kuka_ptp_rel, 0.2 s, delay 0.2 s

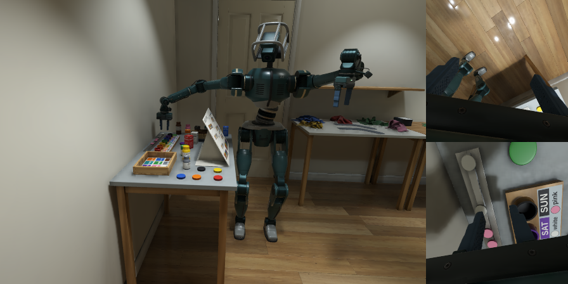R joints 100 132 -117 67 -93 68 -64, -42 -744 862, -5 -5 -100, -3 100 -5, 38. L joints 110 41 -95 75 102 -102 -100, 533 269 1161, 0 1 -100, 71 -71 0, 110. Torso joints 444. Base. Camera 1679 -251 1299, -95 -7 -29, -7 100 2

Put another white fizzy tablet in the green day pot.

R: PTP_REL {A1 2.82, A2 -0.86, A3 -0.59, A4 -3.18, A5 -0.38, A6 0.27, A7 -1.93}
L: PTP_REL {A1 -0.02, A2 0.07, A3 0.00, A4 0.08, A5 -0.01, A6 0.04, A7 0.01}
